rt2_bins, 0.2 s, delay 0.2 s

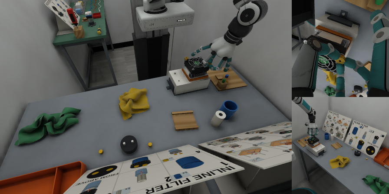R 499 159 151, -20 -21 -96, 80 -61 -3, 14, tips 0 -15 131, 89 -29 145, 9 12 131, -9 13 133, -89 -29 145. Base. Camera 979 -234 578, -64 9 -76, 20 98 -6

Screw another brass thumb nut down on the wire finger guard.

0 128 127 129 115 110 53 255 128 128 128 128 128 128 128 128 128 128 127 127 128 128 128 128 128 128
